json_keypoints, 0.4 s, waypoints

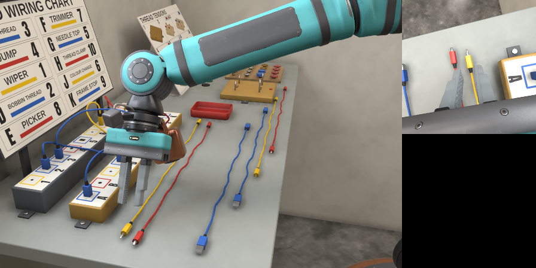R 662 304 55, -3 50 -86, 100 6 0, 20. Base. Camera 359 843 455, 28 -87 -41, -95 -31 0
{"arm": {"points": [666.1, 243.8, 159.0, 642.4, 302.7, 55.3, 682.2, 305.1, 55.2]}, "base": [0.0, 0.0, 0.000]}

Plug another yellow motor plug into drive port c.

{"arm": {"points": [664.4, 265.2, 118.4, 641.2, 324.2, 14.6, 681.0, 326.3, 14.5]}}
